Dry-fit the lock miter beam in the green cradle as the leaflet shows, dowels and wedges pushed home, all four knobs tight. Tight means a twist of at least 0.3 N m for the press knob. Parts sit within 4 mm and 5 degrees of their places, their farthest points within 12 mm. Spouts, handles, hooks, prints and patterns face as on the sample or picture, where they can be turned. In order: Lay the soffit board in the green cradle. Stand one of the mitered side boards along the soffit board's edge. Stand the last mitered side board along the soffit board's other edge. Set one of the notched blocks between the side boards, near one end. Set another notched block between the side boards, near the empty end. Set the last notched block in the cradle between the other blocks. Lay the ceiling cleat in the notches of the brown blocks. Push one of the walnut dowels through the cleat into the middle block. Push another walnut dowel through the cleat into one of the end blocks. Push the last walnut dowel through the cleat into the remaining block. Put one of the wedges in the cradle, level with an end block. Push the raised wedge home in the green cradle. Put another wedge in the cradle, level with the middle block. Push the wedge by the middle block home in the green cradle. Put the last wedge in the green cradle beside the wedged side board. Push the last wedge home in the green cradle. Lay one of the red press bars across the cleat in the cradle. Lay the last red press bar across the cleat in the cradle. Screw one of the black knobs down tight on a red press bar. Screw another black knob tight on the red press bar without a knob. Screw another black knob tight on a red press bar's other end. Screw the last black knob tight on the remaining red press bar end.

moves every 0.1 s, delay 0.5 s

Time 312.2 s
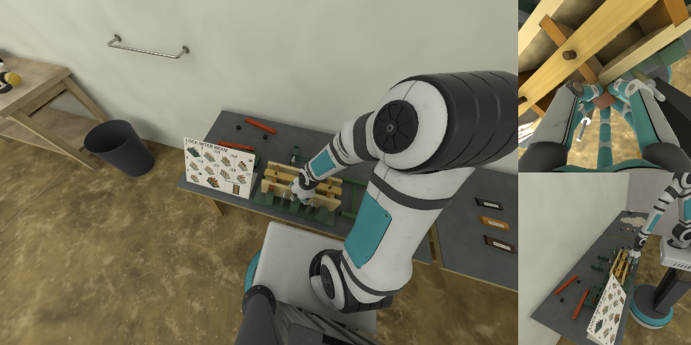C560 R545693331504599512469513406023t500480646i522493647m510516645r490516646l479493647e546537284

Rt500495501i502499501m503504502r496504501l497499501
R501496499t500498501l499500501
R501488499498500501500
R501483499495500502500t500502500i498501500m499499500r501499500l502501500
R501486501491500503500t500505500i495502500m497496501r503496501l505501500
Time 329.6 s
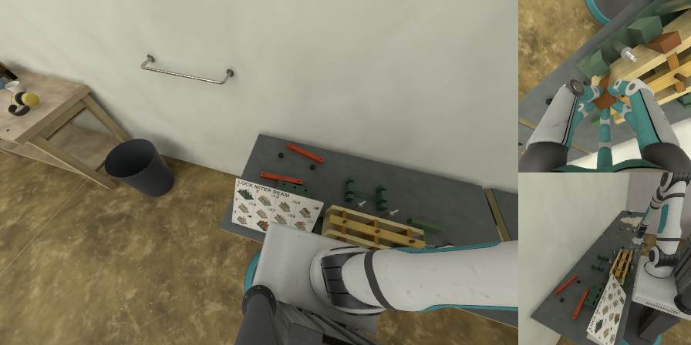C560 R649681258503600507530492595018t500482645i520493645m509514645r491514644l481494645e588537249

R500511502
R500510501
R500509500
R500509500
R499509501
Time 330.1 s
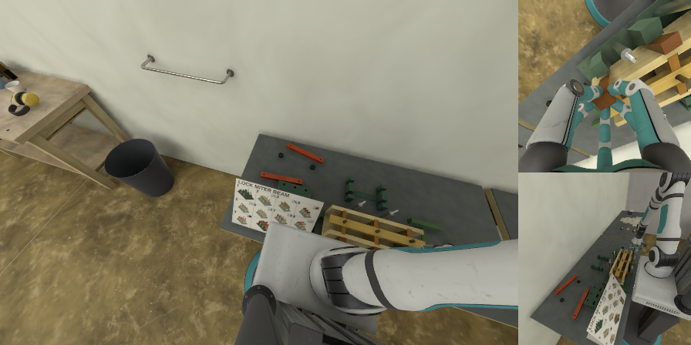C560 R650683259501600504530496595018t500482645i520493645m509514645r491514644l481494645e591538251

R499508501499500500500
R499506500i469508478r499477489
R500505500
R499505500
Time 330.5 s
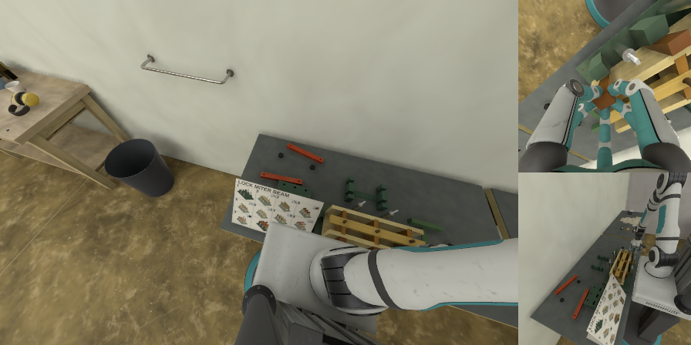C560 R650688259501600504531496595018t500482645i520493645m509514645r491514644l481494645e594540251

R499503500
hold
hold
Rt500517490i476506485m497484492r503484492l524506485
